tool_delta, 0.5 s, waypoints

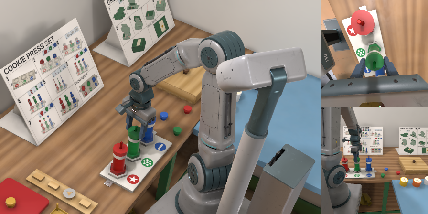R 83 1236 1294, -1 100 1, -77 -1 63, 48. Base. Camera 1367, 9 65 75, 99 -13 0

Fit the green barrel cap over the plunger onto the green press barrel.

R500500507500500500494 B500500500
